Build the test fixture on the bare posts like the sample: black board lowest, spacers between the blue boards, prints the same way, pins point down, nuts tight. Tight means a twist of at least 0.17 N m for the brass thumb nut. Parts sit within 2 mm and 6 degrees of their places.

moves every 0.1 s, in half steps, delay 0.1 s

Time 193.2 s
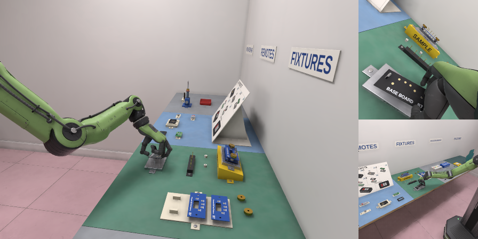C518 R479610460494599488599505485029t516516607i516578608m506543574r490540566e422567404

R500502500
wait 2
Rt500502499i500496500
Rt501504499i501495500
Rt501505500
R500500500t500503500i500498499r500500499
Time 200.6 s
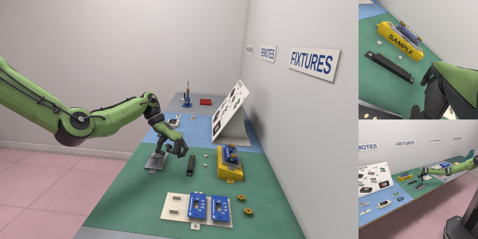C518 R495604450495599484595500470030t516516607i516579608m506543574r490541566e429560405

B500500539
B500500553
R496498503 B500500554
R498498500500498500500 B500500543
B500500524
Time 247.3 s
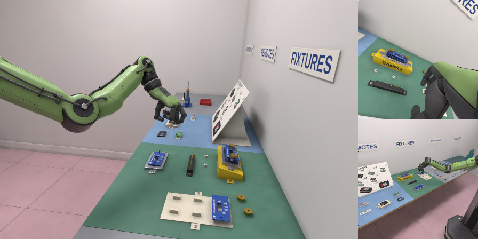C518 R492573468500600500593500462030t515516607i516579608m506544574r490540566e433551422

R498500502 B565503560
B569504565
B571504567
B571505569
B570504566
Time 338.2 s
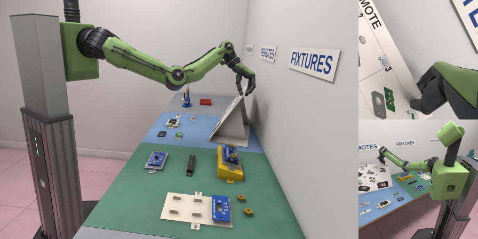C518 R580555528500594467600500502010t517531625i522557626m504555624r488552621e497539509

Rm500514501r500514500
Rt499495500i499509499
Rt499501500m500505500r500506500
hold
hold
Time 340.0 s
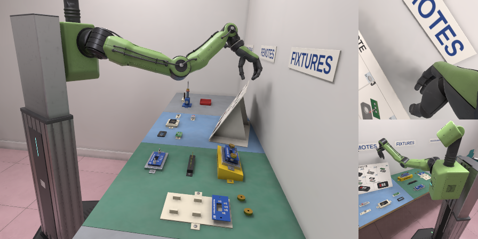C518 R579534531502597476600498501032t515523625i521570626m504570625r488571622e500530513

R433494569516512487500
R440502563518510489500
R449502554516506489500
R459500542515504491500
R471500532511504494500
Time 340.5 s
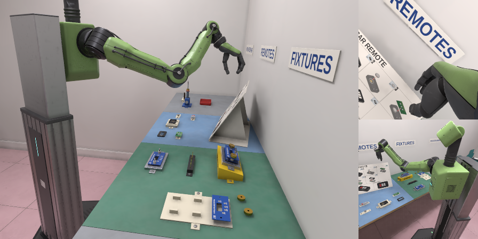C518 R564533546511599490599488493032t515523625i521570626m504570625r488571622e497539515

R485500519508502497500
hold
hold
hold
Rt500499500i500502500
Rt500492501i499510502m501491494r500495497
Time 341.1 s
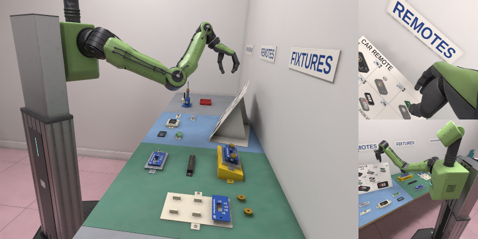C518 R561533549513599494599486491032t515523625i521570626m504570625r488571622e496541516

Rt500479501i497523501m501478478r501478485
Rt500472500i495529499m502474459r502471467
Rt500473497i495524496m503483460r502476454
Rt500483497m502495476r501491460
Rm500499490r500499479
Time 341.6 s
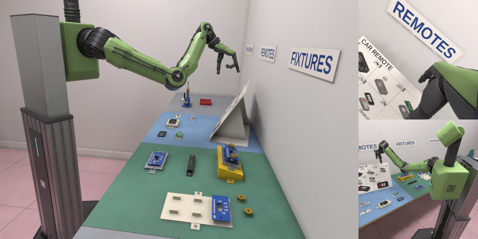C518 R561533549513599494599486491064t515493624i516601625m506543582r490539581e496541516

Rm500501495r500500492
Rr500500498
hold
B498500500
B492500500
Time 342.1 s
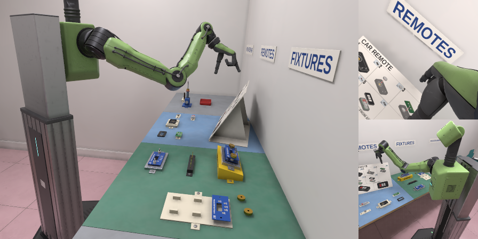C518 R561533549513599494599486491069t515488623i515601625m507544575r490540566e496541516

B483500500
B474500500
B465500499
B457500499
B449500499
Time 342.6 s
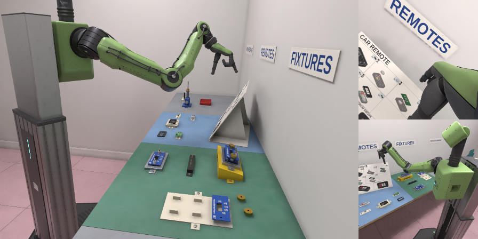C518 R554533540513599494599486491069t515488623i515601625m507544575r490540566e487541504

B443500500
B437500500
B433500500
B429500499
B426500499
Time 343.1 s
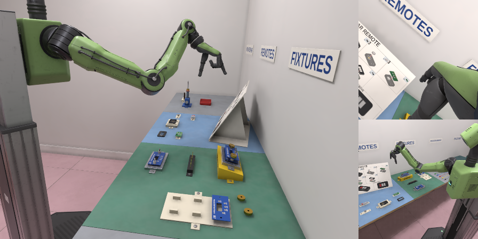C518 R534533516513599494599486491069t515488623i515601625m507544575r490540566e467541479

B425500499
B425500499
B427500499
B429500500
B433500500
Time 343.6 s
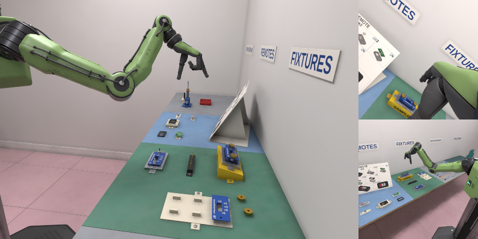C518 R510532485513599494599486490069t515488623i515601625m507544575r490540566e443541449

B437500500
B443500499
B449500499
B456500499
B464500500
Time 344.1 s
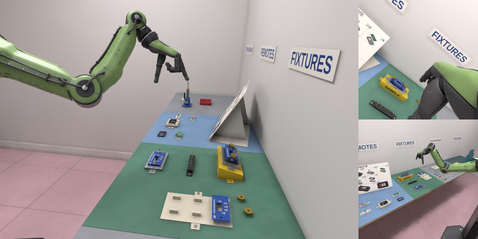C518 R491532462513599494599486490069t515488623i515601625m507544575r490540566e425541427

B473500500
B483500500
hold
B500500497
B506500489
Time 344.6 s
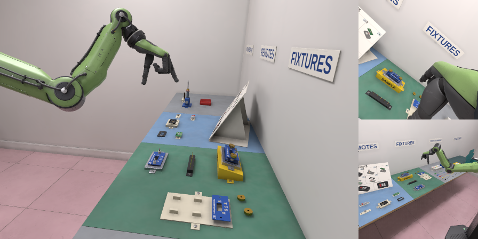C518 R485532454513599494599486490069t515488623i515601625m507544575r490540566e420541421

B511500478
R499500496 B517500467
B522499458
B527499449
R502500500 B531498441
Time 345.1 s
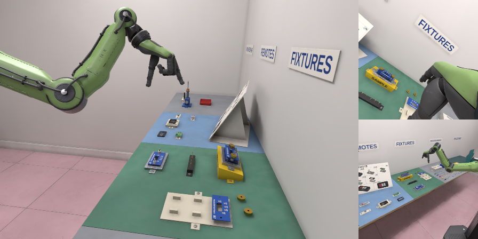C518 R491532443513599493597486482069t515488623i515601625m507544575r490540566e423541415

B535498435
B538498428
R502502498500500500500 B541497423
R502502500 B543497418
B544497416
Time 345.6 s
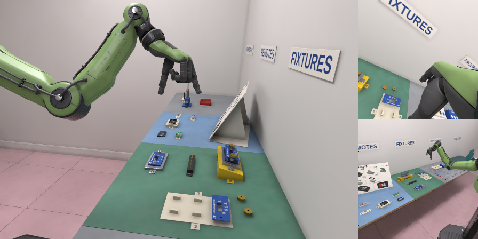C518 R502532409511599490590486459069t515488623i515601625m507544575r490540566e430541398

B545496415
B545496413
R498500498 B545496416
B543496420
B541497422
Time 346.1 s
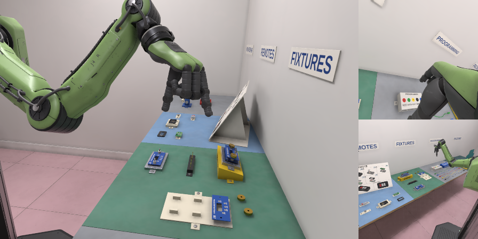C518 R504533359506599487571486431069t515488623i515601625m507544575r490540566e431541371

B539497427
B536497433
B533498438
B528498448
R500498502 B524498456
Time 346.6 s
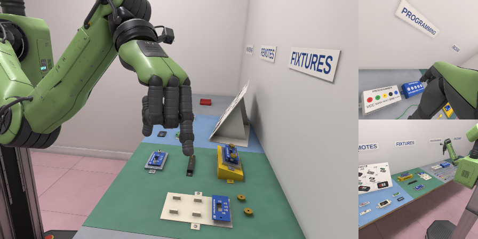C518 R495533324503599486552486416069t515488623i515601625m507544575r490540566e428541354

B519499464
B514499474
B508499484
R499500504500500500500
R499498504
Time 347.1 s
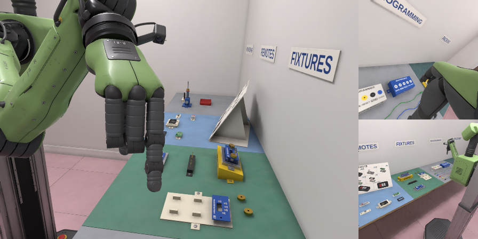C518 R489533310502599486544486411069t515488623i515601625m507544575r490540566e426541348

R498498502
hold
hold
hold
hold
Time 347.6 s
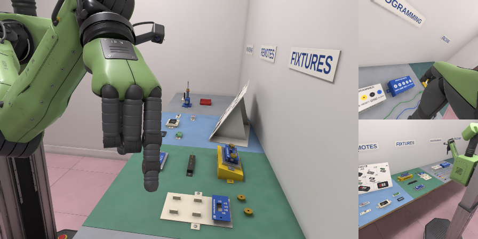C518 R489533310502599486544486411069t515488623i515601625m507544575r490540566e426541348

hold
hold
R503502504i499500500 B500500500
R512516520503492504500t500508501i500492500
R524534543506484509500t500511501i500489500
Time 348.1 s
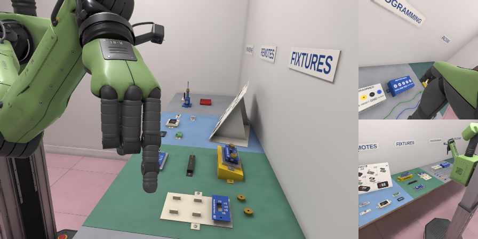C518 R489533311502599486544486411069t515488623i515601625m507544575r490540566e426541348

R535550563506478511500t500514501i500490498
R541558574506474511500t500511497i500489489
R544562579508472511500t500511490i501488482
R544564579508470511500t501513483
R544564579508470511500i501498493
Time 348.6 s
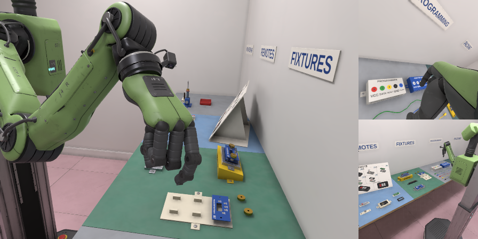C518 R499548330494599492565498424035t516511616i516578609m507544575r490540566e431550360

R544562579508470509500t500502498i500499500m500500499r500500499
R544564579507472507500t499503501i500495499m500500497r500500497
R544564579507472503500t500500499i500499499m500500499r501500500
R543564582507472503500t500504496i500498499m500500499r500500499
R543564582506472501500t500500497i499503500m500500502r500500502
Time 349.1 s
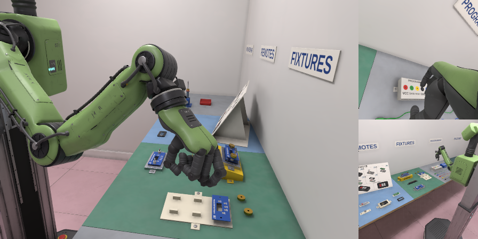C518 R509565350490599495582506443028t516516609i516576607m507544573r490540565e435558374

R543562582506474499500t500499498i500502500
R542562580506474499500r500500501
R542564580506474497500
R543564582505474495500
R541564582505476493500
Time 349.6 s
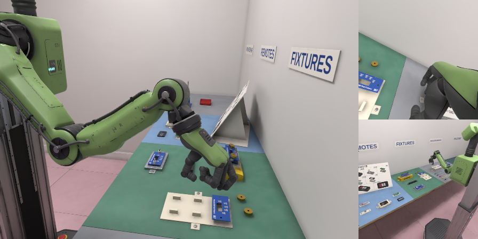C518 R520581370492600498593507465030t516516607i516578607m507544575r490540566e436564387

R541562580505478493500
R535558573503480493500
R531550564503482491500
R525538548503486491500
R518526535501490494500
